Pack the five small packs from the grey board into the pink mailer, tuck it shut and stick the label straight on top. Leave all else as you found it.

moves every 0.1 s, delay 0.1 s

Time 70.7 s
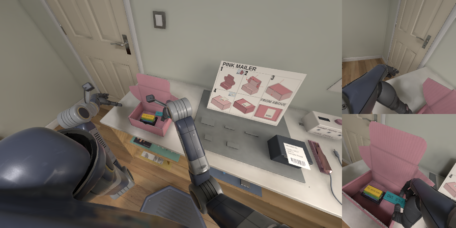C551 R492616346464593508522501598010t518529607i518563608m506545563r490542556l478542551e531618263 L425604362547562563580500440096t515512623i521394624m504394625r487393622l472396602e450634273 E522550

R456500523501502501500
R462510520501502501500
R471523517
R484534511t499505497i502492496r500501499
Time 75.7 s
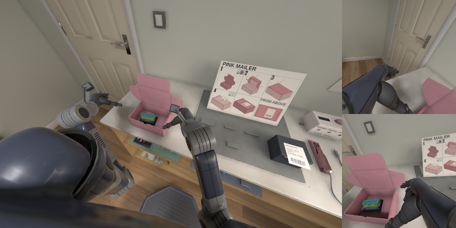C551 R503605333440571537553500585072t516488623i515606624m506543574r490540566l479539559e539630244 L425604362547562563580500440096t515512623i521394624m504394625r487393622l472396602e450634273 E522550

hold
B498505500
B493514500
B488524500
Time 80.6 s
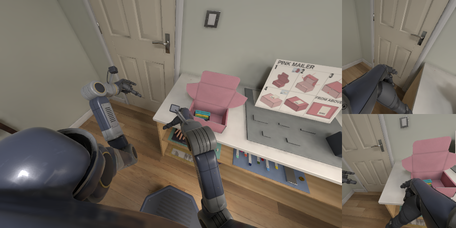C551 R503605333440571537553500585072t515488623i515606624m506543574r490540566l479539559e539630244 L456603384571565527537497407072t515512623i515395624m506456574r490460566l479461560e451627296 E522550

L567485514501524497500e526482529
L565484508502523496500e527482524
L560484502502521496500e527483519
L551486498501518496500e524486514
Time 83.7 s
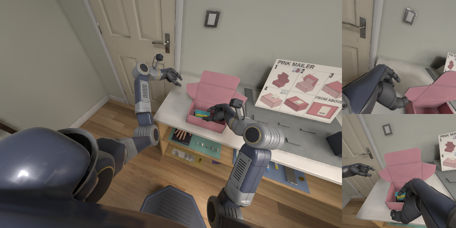C551 R546600336437566541554500584025t515518625i515573625m506543574r490540566l479539559e547630249 L515598396580558485482500402027t515484625i515427626m506456574r490460566l479461560e475612313 E522550

R549494502502501502500t500502500i500498500m500501500r500500501l500500501 Lt500498500i500501500m500501500r500500499
R549494502t500505500i500499500 Lt500499500m500500501r501500500
R549494503501500502500t500502500i500499500m500500501r500500501l500500501 Lm500500501r500500501l501500500
R549494503501501502500t500506499i500493499m500500499r500500498l500500498e517485525
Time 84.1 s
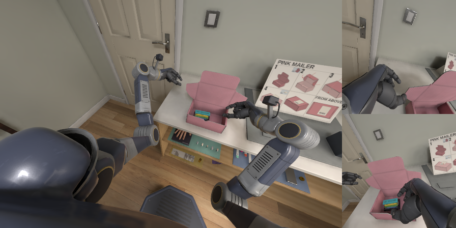C551 R568597337435563543555500583022t515520624i515571625m506544574r490540566l479539560e553626258 L515598396580558485482500402019t515478624i515431625m506457574r490460566l478461559e475612313 E522550

R549494502501501502500t500501500i500501500m500500501r500500499l500500499
R549493502502501502500
R549493503m500500501r500500501
R548494505501501501500
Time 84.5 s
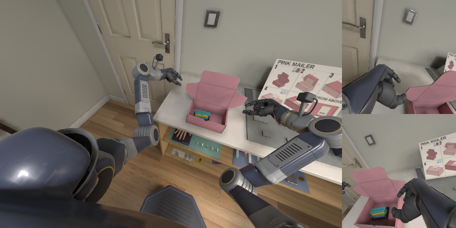C551 R590595339433560544556500583019t515523624i515570625m506544574r490540565l478539559e562619268 L515598396580558485482500402020t515478625i515429626m506456575r490460566l479461559e475612313 E522550

R546497509501501502500
R534503520
R519509532501501500500
R504512534501501500500
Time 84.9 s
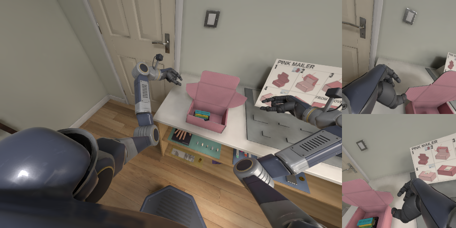C551 R609594345432558545556501583020t515522624i515572625m506544574r490540566l478539559e573611275 L514598396580558485482500402020t515478625i515429626m506456575r490460566l479461559e475613313 E522550

R496511527
R495506515
hold
hold
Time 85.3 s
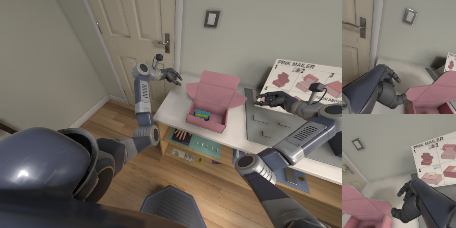C551 R610598356432557546556500583020t515522624i515572625m506544574r490540566l478539559e574609276 L514598396580558485482500402020t515478625i515429626m506456575r490460566l479461559e475613313 E522550

R499499499
hold
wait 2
L499499500
hold
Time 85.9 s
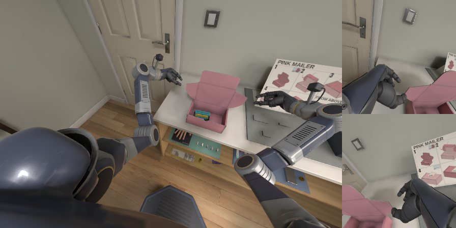C551 R610598357432557546556500583020t515522624i515572625m506544574r490540566l478539559e573609276 L514598396580558485482500402020t515478625i515429626m506456575r490460566l479461559e475613313 E522550

hold
hold
R494504503t500502500 L506504497t500496499i500504499
R488509507t500507499i500495499m500500499r500500499 L514509496t500491498i500509498m500500498r500500498l500499499
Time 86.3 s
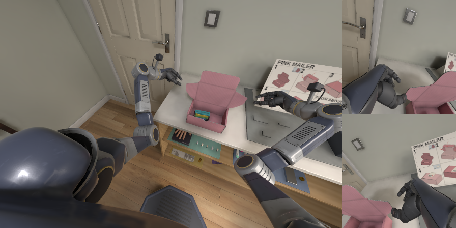C551 R610598357432557546557500582020t515522624i515572625m506544574r490540566l478539559e573609276 L514598396580558485482500402019t515477625i515429626m506456575r490460566l479461559e475612313 E522550

R484512509t500504500i500498500m500500499r500500501 L518512495t500495500i500505500m500500499r500500499l500499500
R483513510t500504500i500497500m499500500r500500501 L519513495i500503501l500500501
R483513510t500503500i500498500m500500501 L519513495t500499501m500500501r500500501
R485511509i500496500 L517511496t500496499i500505498r500500501l500501500
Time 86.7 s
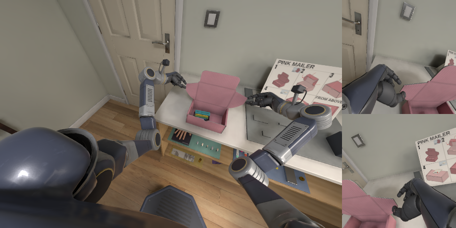C551 R603604361432557546556500583014t515528624i516569625m506543574r490540567l478539559e569612275 L523604394580558485482500402011t515472624i515435626m506457573r490460565l479461560e477615310 E522550

R491507505r500500499 L509506497t500499500i500501500
Ri500497500 L503502498
Rt500503499i500497499m500500499
Rt501509498i501492498m500500497r500500497l500501498 Lt500497500i500504500
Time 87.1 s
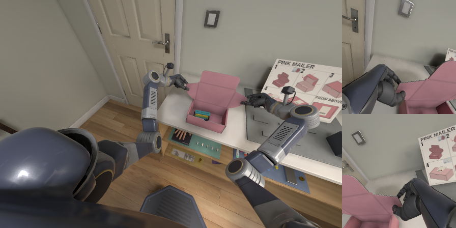C551 R600607364432557546556500583010t515530624i516566625m506543574r490540566l478539559e566614274 L526607394580558485482500402008t515470624i515437626m506457574r490460566l478461559e478616307 E522550

Rt500503501i500497501m499500500r500500501l500500501 Lt500496500i501506500
Ri499500501m500500501r500500501 Lt500496500i501506500
Rt499500501i499499501 Lt500496500i501506500
Rt499504500i500496500 Lt499496500i500506500
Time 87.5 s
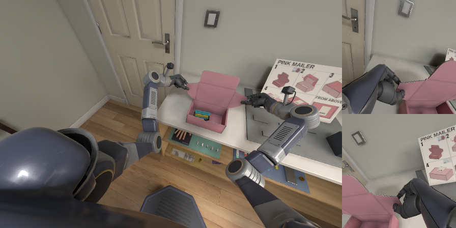C551 R600607364432557546556500583004t516534624i516562625m506543574r490540566l478539560e566614274 L526607394580558485482500402003t515467624i516442626m506457574r490460566l478462559e478616308 E522550

Rt500505500i501495500 Li500506499
Rt500505500i501495500 Lt500496500
Rt500505500i500495500 Lt500496500
Rt500505500i500495500 Lt501496499i501505499
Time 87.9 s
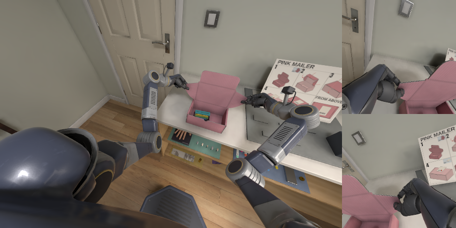C551 R600607364432557546556500583000t515539625i516556626m506543574r490540566l478539560e566614274 L526607394580558485482500402000t515463625i516448626m506457574r490460566l478462559e478616308 E522550

Rt500502500i501495500 Lt501490496i502512496m500500497r500500497l501499498
Rt501508497i502492497m500500499r500500499l501500499 Lt502484493i504519492
R499500499t502515494i503486494m500500497r500500497l501500497 Lt502483493i503519491m500500497r500500497l501499497
Rt502520491i503483491 Lt502482493m500500497r500500497
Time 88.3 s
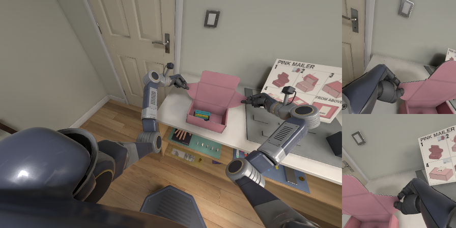C551 R600607363432557546556500583000t515540625i517554626m506543573r490540566l479539559e566614274 L526607394580558485482500402000t515462624i517450625m506456572r490460564l479461557e478616308 E522550

Rt502519492m500500497r500500497l501500497 Li503518492m500500497r500500497l500500498
Ri501481492m500500497r500500497l501501497 Lm500500497r500500497l500500498
Rt501517493m500500497r500500497 Lm500500497r500500497l500500498
Rm500500497r500500497l500500498
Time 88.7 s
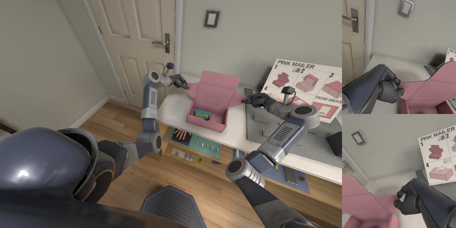C551 R600607363432557546557500582000t516542624i520554626m506544569r490540561l479540555e566614274 L526607394580558485482500402000t515462624i518450625m506456568r490460560l479460555e478616308 E522550

R499499499m500500497r500500497l500500498 L500499498500499499500m500500497r500499497l500499498
R497499496500504500500 L499499495500496499500
R494499493500509500500t502518493i500481491m500500497r500501498l500501498 L498499491500491500500
R492499490500513500500 L498500487500487500500t503482493m500499498r500499499l500499499
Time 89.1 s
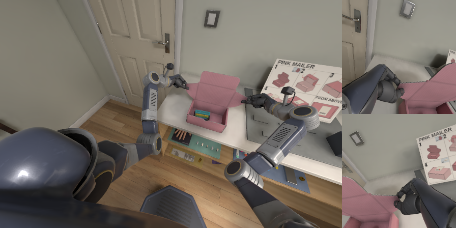C551 R600607363434557548559500581000t516542624i520554626m506544566r490540559l479540553e565615273 L526607393581557487485500401000t515462624i518450625m506456565r490459558l478459552e478617306 E522550

R490500488500516500500 L499500485500484500500
R489500488500518500500t505518493i503482492m500501498r499501499l500501499 L500500484500483500500
R488500489501517501500e475514480 L502500483500483499500t503483494r499499499
R486501490502517502500 L504500483501483498500
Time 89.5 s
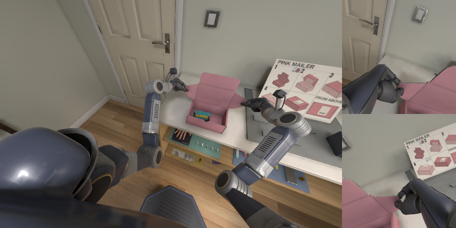C551 R597607359447558562576500565000t514543624i518554626m507544564r490541557l479541552e556622266 L525607389582557507508500400000t515461623i518449626m506455563r490458557l478458552e478624295 E522550

R483501492503517502500t504514494i496479490r500501499 L506501483501483497500
R481501494504516502500 L508501482501483496500
R480501495504516502500t508511496r500502499 L510501482502484495500t506486495i502520491r500499499l500500499
R479502496505516502500t513512496i502480491 L513501482502484495500
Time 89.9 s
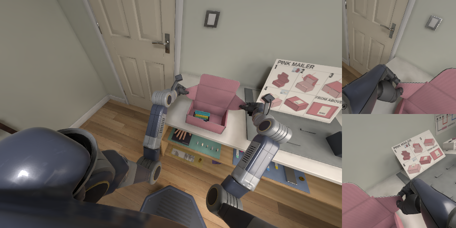C551 R592607355467552578592500539000t509546622i517556626m507545563r490542556l478541551e547627256 L525607382579553532538500408000t513459623i518448626m506455563r490458556l478458551e478629283 E522550

R477502497506515501500 L515501482503484495500
R476503499506515501500 L517501482504485494500
R475502501506514501500 L519501483504486494500
R474503505505511501500t509516493 L521501485503489496500
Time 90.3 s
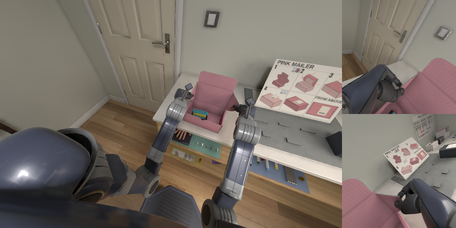C551 R586607354484546587598500518000t514543624i517555626m507545563r490543556l478541551e541630246 L530607377573546551557500418000t516462624i517448626m506455563r490457555l478458551e476632274 E522550

R475502508504507501500 L523501487502493497500
R484501506502503500500t505519492 L516500492
R491501503t502518493i503480492 L510499495
L507500496500502500500
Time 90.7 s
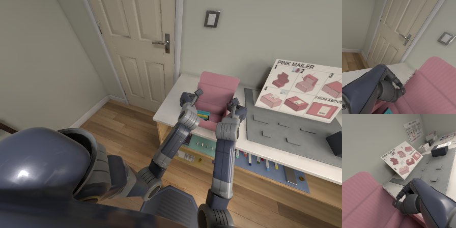C551 R578607356496540591600499505000t520541624i517556626m507545563r490543556l478541551e538630243 L536608373567541562568500427000t518462625i516446626m506455563r490457555l478458551e478631272 E522550

Lt499482493
hold
R494503501t501518493 L506501496
R492509495 L503507490
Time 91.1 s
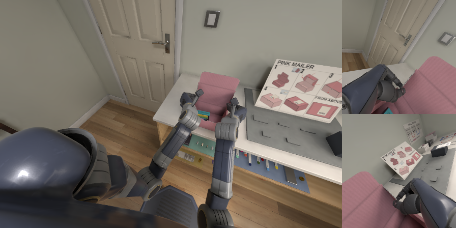C551 R578607356496540591600499505000t519541624i516556626m507545563r490543556l478541551e538630243 L536608373567541562568500427000t518462625i516446626m506455563r490457555l478458551e478631272 E522550

R491515489 L500513484
R491519487 L499517484
R494521489 L498519487
R498520491499496501500t502517493i504478491 L496519490499505500500
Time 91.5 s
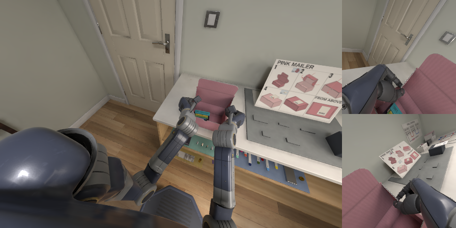C550 R576613351496540592600499505000t518542624i516557626m507545563r490543556l478541551e541632237 L534613369567540563568500427000t516463624i516446626m506455563r490457555l478458551e473633269 E522550

R501518492499495501500 L495517493499506500500
R503515493 L494514497
R504511495t500516494 L495511498
R503507497 L498507499
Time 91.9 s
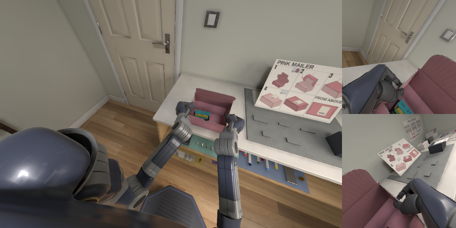C550 R577618348493540592600499508000t518542624i516556626m507545563r490543556l478541551e547634229 L531618367570540560565500424000t515462624i517447626m506455563r490457555l478458551e465634265 E522550

hold
hold
R500500499500500500500 L500503499
hold
hold
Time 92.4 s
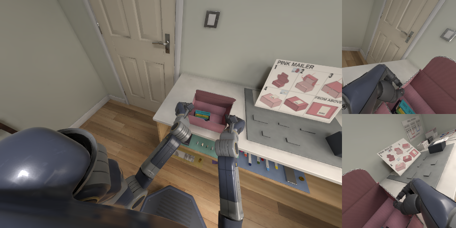C550 R578619347493539592600499509000t518541625i516555626m507545563r490543556l478541551e548634228 L530619366570540559565500424000t515463624i517448626m506455563r490457555l478458551e464635264 E522550

Rt500518493i504479491
R500499499500500500500
hold
hold
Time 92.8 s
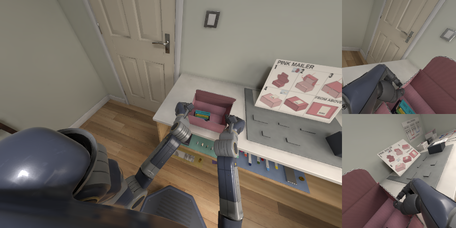C550 R578619347494539592600498508000t517541625i516555626m507545563r490543556l478541551e548634227 L530619366570540559565500424000t516463624i517448626m506455563r490457555l478458551e464635264 E522550

hold
Rt499517493i504480491
Rt500508497i502490496 Lt500484494i503518492
Rt501500500i500501500 Lt500486495i503517493
Rt500499500i500502500 Lt499487495i502515494
Rt500498500i500503500 Lt500487496i503514495
Rt500497500i499503500 Lt500488496
Rt500491500i499508500m500499503r500498502l500499502 Li502513495
Rt499487500i499511500m500499504r500497504l500499503 Lt498488496
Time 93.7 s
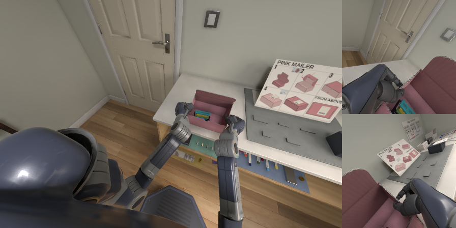C550 R578619347493539592600498508000t517537625i516558626m507545563r490543556l478541551e548634227 L530619366570540559565500424000t516464625i519448626m506455563r490457555l478458551e464635264 E522550

Rt499490500i500508500m500498506r500498507l501497504 L500502500
Rt499495500m500500507l501499505 Lt499489496i502511496
Rr500500504
Rm500501504l500500503
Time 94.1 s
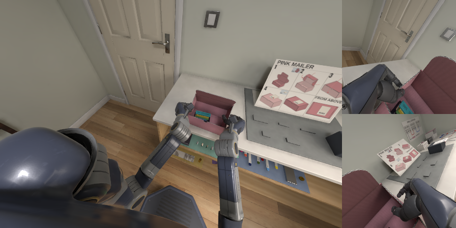C550 R578619347493539592600498508014t516526625i515568626m507543568r490540561l479539555e548634227 L530619366570540559564500423000t515464624i517449625m506455563r490457555l478458551e464635264 E522550

Rr500500502
Rm500500502r500500502l500500502
Lt499489497
hold
hold
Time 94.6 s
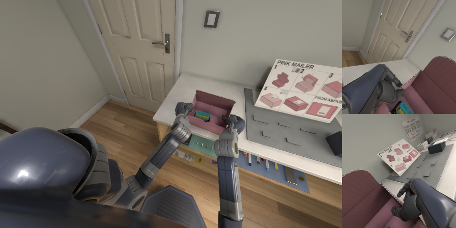C550 R578619347493539592600498508016t516525625i515569626m507543574r490540566l478539560e548634228 L530619366570540559564500423000t515464625i517449625m506455563r490457555l478458551e464635264 E522550

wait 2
R497501494499499501500
R494502485498498502500i499499500
R493498475498497501500t499497500i499503500
R493493467498497500500
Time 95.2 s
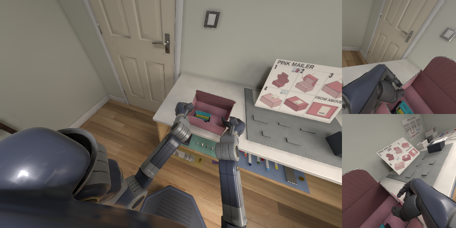C550 R576619342491541591599500510016t516525625i515568626m507543574r490540566l478539560e550635224 L530619366570540559564500423000t515464625i517449625m506455563r490457555l478458551e464635264 E522550

R501485463494493499500
R513475464489487498500
R517469469488482494500
R512466476490479489500
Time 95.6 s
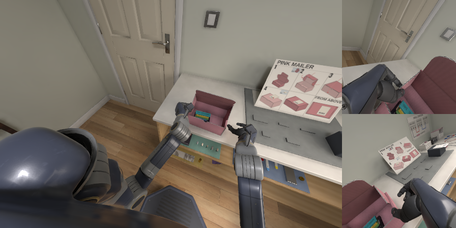C550 R577613329482549585598500521020t515523625i515571626m507543574r490540566l478539560e558634215 L530619366570540559564500423000t515464625i517449626m506455563r490457555l478458551e464635265 E522550

R504467484494479485500
R496471494498480482500
R492474501500481480500
R490475504501482479500e484493540
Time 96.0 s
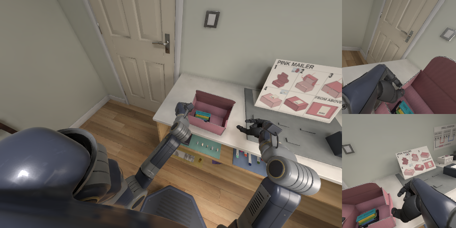C550 R579599321469563571583481553020t515522625i515572626m507543574r490540566l478539560e548634228 L530619366570540559564500423000t515464625i517449626m506455563r490457555l478458551e464635264 E522550

R490476505501482479500
R489477505501482479500
R489477505501482479500
R488477506501483479500
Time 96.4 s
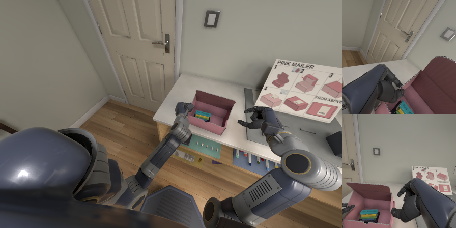C550 R574588323472572564555457572020t515522625i515572626m507543574r490540566l478539560e543631246 L530619366570540559564500423000t515464625i517449626m506455563r490457555l478458551e464635264 E522550

R483478510502486478500
R475479516502490476500
R467484524502498476500
R461491531503506478500
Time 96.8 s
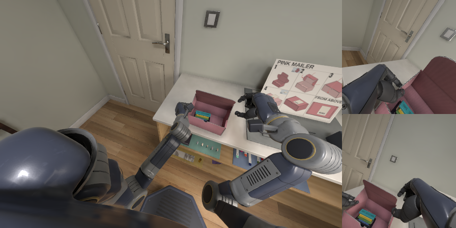C550 R566579329488578561523442578020t515522625i515572626m507543574r490540566l478539560e543625259 L530619366570540559564500423000t515464625i517449626m506455563r490457555l478458551e464635264 E522550

R461495531503510482500
R467497526503510485500
R478498516503507490500
R491499506
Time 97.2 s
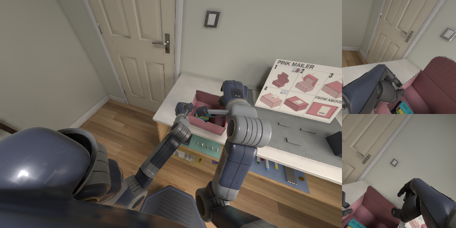C551 R552577342516576564517435574020t515522625i515572626m507543574r490540566l478539560e537625256 L530619366570540559564500423000t515464625i517449626m506455563r490457555l478458551e464635264 E522550

R499500501501501499500
hold
hold
R504507504t500503500i500497500
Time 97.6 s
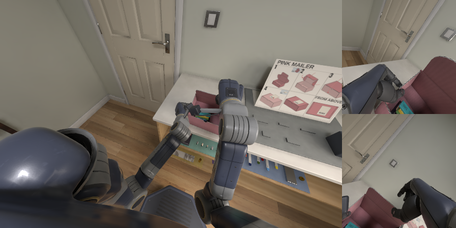C550 R551577343519574564517433572020t515522625i515572626m507543574r490540566l478539560e536625255 L530619366570540559564500423000t515464625i517449626m506455563r490457555l478458551e464635264 E522550

R508514509t500506500i500493500
R508516510t501506499i501494499
R506514508t501513497i502487497m500500498r500500498l501500498
R504513507t500502500i500498500m499500500r500499500l501500500
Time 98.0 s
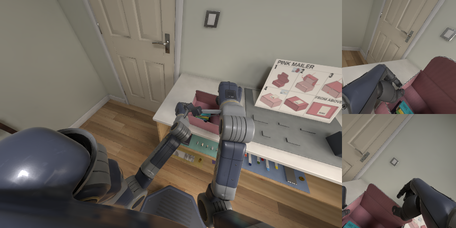C550 R554583347519574564517433573011t515528624i515565625m507543574r490540566l478539560e539627253 L530619366570540559564500423000t515464625i517449626m506455563r490457555l478458551e464635264 E522550

R503511506r500500501
R502507504i499504501r500500501l500500501 Li502510496
Rm500500501
hold
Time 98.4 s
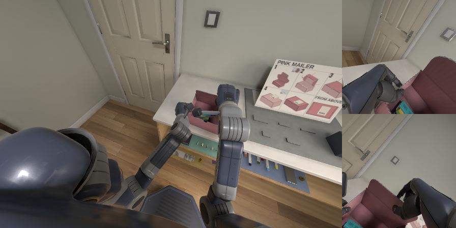C550 R555587349519574564517433572009t515530625i515564626m506543574r490540566l479539560e540628251 L530619366570540559564500423000t515464625i517449625m506455563r490457555l478458551e464635264 E522550

Rt500505500i500496500
Rt500506500i500495500
Rt500506500i501495500
R500499499t500506500i501495500
Rt500505500i501495500
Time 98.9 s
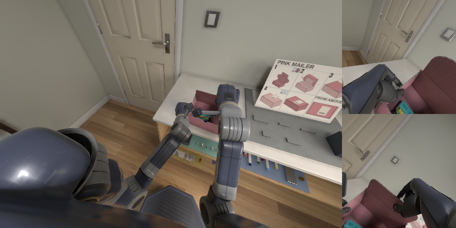C550 R555587349519574564517433572003t515534625i516560626m506543574r490540566l479539560e540628251 L530619366570540559564500423000t515464625i517449625m506455563r490457555l478458551e464635264 E522550

Rt500505500i500495500
Rt500505500i500495500
Rt500506498i500495498
Rt501513495i502488495m500500497r500500498l500500498
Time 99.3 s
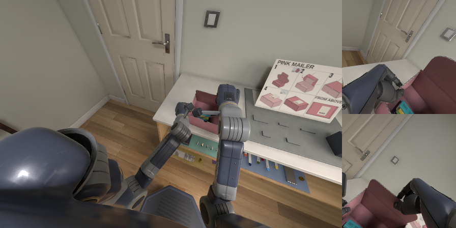C550 R555587349519574564517433572000t515539625i516555626m506543574r490540566l479539560e540628251 L530619366570540559564500423000t515464625i517449626m506455563r490457555l478458551e464635264 E522550

Rt502521491i504481491r500500497
Rt502522490i504480490m500500497r500500497l501500497
Ri504479490m500500497r500500497 Lt499491497i501507497
Rm500500497r500500497l501501497 Lt499497499i500503499
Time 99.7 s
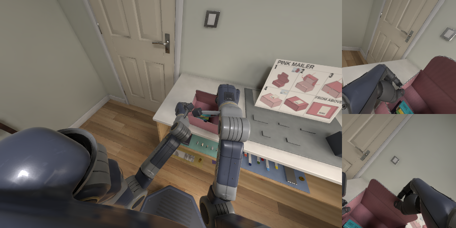C551 R555587349519574564517433572000t516541624i516554625m506543572r490540564l479539558e540628251 L530619366570540559564500423000t515463625i517449626m506455563r490457555l478458551e464635264 E522550

Rt501521491m500500497r500500497 Lt500501500i500499500
Rm500500497r500500497l500500498 Lt500503500i500498500
Rm500500497r500501497l500500498 Lt500503500i500497500
Lt500504500i500496500
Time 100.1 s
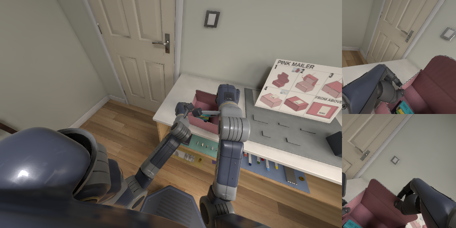C551 R555587349519574564517433572000t516541624i517554625m506544568r490540560l479540554e540628250 L530620366570540559564500423000t515465625i517447626m506455563r490457555l478458551e464635264 E522550

Rm500500497r500501498l500501498 Lt500510500i499487500m500499503r500502504l501501504
Lt500507500i498488500m500501505r500501503l500501503
Lm500501508r500502507l501502505
Rm500501498r499501499l500501499 Lm500500505r500501504l500501503
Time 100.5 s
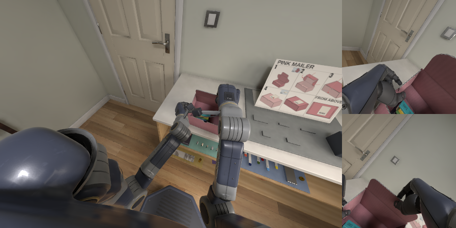C551 R555587349519574564517433572000t516541624i517554625m506544564r490541557l479541552e540628250 L530620366570541559564500423013t515473625i516436626m506455566r490458558l478459553e464635264 E522550

Lm500499504
Lm500500502r500500502l500500502
Rr500501499 Lm500500502r500500502
Lm500500502r500500502l501500502
Lr500500502l501500502
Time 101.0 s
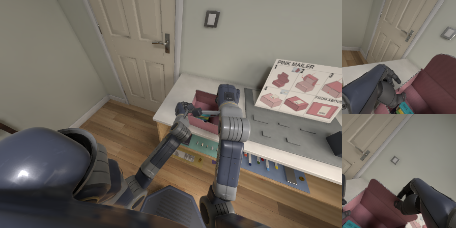C551 R555587349519574564517433572000t516541624i517554625m506545563r490542556l478542551e540628250 L530620366570541559564500423015t515474625i515433626m507456572r490459564l478461558e464635264 E522550

Lm500500501r500500502
L499499498500501500500
L495499491500503500500
L489498485501505500500t500503500i500496500
L483496482500510500500t500507500i500492500
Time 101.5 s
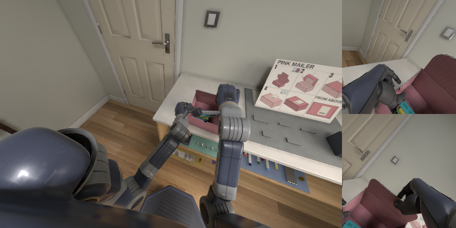C551 R555587349519574564517433572000t516541624i517554625m506545563r490543556l478542551e540628250 L530620366571541558563500422015t515474625i515433626m507456574r490459566l479461559e462635263 E522550

L479495485499515500500t500507500
L479493498499517502500
L482492512499516504500
L485491520499517504500
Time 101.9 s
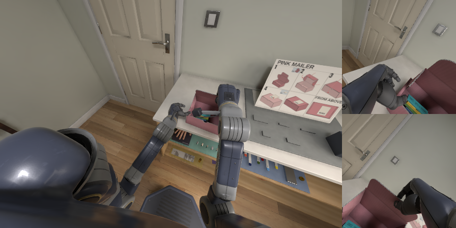C550 R555587349519574564517433572000t516541624i517554625m506545563r490543556l478542551e540628251 L523619359580542544549499413025t515481625i515425626m507456574r490459566l479461559e453634258 E522550

L487491525498520505500
R500501498501500500500 L491490529499523507500e543494549
R498505494503500500500 L500491536500524509500
R496510490506500499500 L509493542501524510500
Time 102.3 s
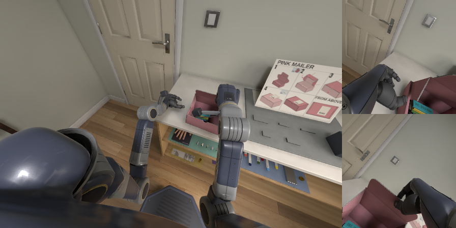C551 R555587349519574565517433572000t516542624i517554625m506545563r490543556l478542551e541628250 L516615370585549516518499402026t515482625i515425626m507456574r490459566l479461559e468634271 E522550

R494515485509500498500 L520496545502523511500
R493519482511500497500 L528499545502522512500
R493521483512500496500 L537504540502520511500
R494521484513500497500 L543508532502518510500
